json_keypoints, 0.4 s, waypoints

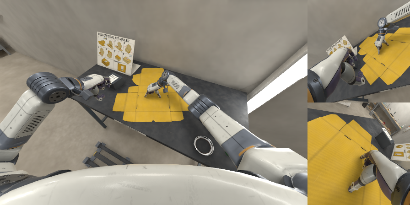R 646 12 13, 1 1 -100, 5 100 1, 74, tips 14 -14 122, 15 105 124, 6 44 75, -10 40 67, -21 39 59. L 465 234 266, 22 -12 -97, -91 32 -24, 24, tips 16 -20 108, 16 -74 108, 6 -44 73, -10 -40 65, -21 -40 59. Base. Head 0 54. Camera 121 1 646, 59 0 -81, 0 -100 0
{"right": {"points": [644.8, 11.0, 132.6, 643.7, -34.8, 12.2, 648.0, 59.0, 13.1], "thumb": [14.2, -14.3, 122.2], "index": [14.8, 105.4, 123.7], "middle": [5.9, 44.0, 74.7], "ring": [-10.1, 39.8, 66.8], "little": [-21.1, 38.7, 59.4]}, "left": {"points": [438.8, 248.6, 382.7, 444.8, 241.5, 261.0, 485.1, 227.3, 271.8], "thumb": [15.5, -19.7, 108.4], "index": [16.4, -73.7, 107.6], "middle": [6.4, -43.7, 72.9], "ring": [-10.1, -40.4, 65.5], "little": [-21.3, -39.6, 58.8]}, "base": [0.0, 0.0, 0.000], "head": [0.001, 0.938]}

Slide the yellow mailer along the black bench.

{"right": {"points": [602.0, 7.6, 126.0, 600.5, -30.5, 5.5, 604.1, 48.9, 6.6], "thumb": [16.5, -10.4, 123.9], "index": [15.7, 105.6, 124.2], "middle": [5.9, 44.0, 74.6], "ring": [-10.2, 39.5, 67.2], "little": [-21.6, 38.5, 59.9]}, "left": {"points": [451.7, 179.3, 323.5, 466.3, 166.9, 202.5, 506.8, 145.2, 219.5], "thumb": [16.1, -16.5, 106.8], "index": [16.4, -77.6, 107.9], "middle": [6.4, -43.6, 74.2], "ring": [-10.1, -40.4, 66.3], "little": [-20.9, -39.3, 58.9]}, "base": [0.1, 0.1, 0.000], "head": [0.003, 0.937]}
